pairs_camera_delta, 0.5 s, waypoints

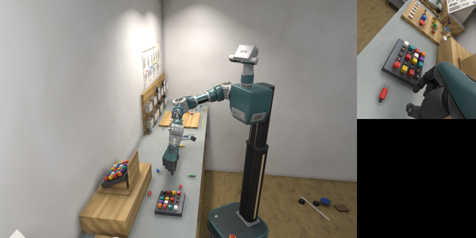R -28 283 1307, -1 92 38, -28 36 -89, 12, tips 15 28 124, 15 65 126, 6 44 74, -10 40 66, -21 40 59. Base. Camera 866, 0 -92 -39

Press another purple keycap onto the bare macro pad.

position x=-7 y=-79 z=+186 rotation rx=+0.4 ry=+13.6 rz=+5.1 grip=-1 thumb thumb_x=+0 thumb_y=+0 thumb_z=+0 index index_x=+1 index_y=+0 index_z=+0 middle middle_x=+0 middle_y=+0 middle_z=+1 ring ring_x=+0 ring_y=+0 ring_z=+0 little little_x=+0 little_y=-1 little_z=+1 | base forward=+0 left=+0 turn_left=+0.0
